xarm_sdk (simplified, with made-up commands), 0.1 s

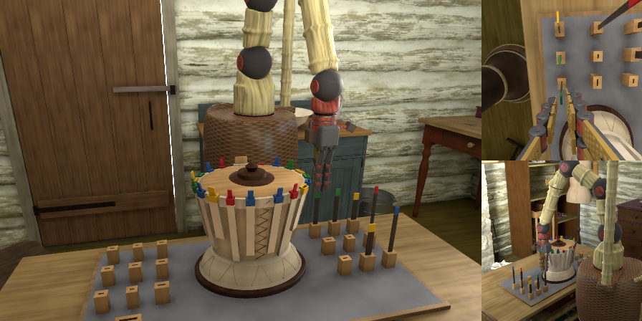R 467 -32 187, -1 0 -100, 97 -26 -1, 14. Base. Camera 1141 -642 551, -84 44 -32, 47 88 0
arm.set_servo_cartesian([466.7, -31.9, 186.6, -179.3, 0.0, 74.9])
arm.set_gripper_position(88)
base.move(0.0, 0.0, 0.0)

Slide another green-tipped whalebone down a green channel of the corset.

arm.set_servo_cartesian([467.0, -32.1, 175.3, -179.5, -0.3, 74.9])
arm.set_gripper_position(0)
base.move(-0.1, -0.1, 0.0)
